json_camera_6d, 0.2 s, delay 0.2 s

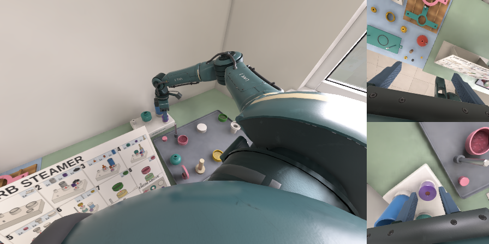R -107 -41 709, -1 70 72, 22 70 -68, 47. L -547 122 80, 0 70 72, 73 -49 48, 110. Base. Head -43 46. Camera 576, 0 -70 -72
{"right": {"position": [-0.107, -0.041, 0.709], "rotation": [0.976, -0.148, 0.160, 0.218, 0.700, -0.680], "gripper": 0.047}, "left": {"position": [-0.547, 0.122, 0.080], "rotation": [-0.681, -0.524, 0.511, 0.732, -0.488, 0.476], "gripper": 0.110}, "base": [0.000, 0.000, 0.000], "head": [-0.749, 0.798]}

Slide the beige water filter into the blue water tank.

{"right": {"position": [-0.096, -0.038, 0.654], "rotation": [0.976, -0.149, 0.158, 0.217, 0.699, -0.681], "gripper": 0.047}, "left": {"position": [-0.547, 0.122, 0.079], "rotation": [-0.681, -0.525, 0.510, 0.732, -0.488, 0.476], "gripper": 0.110}, "base": [0.000, 0.000, 0.000], "head": [-0.749, 0.798]}
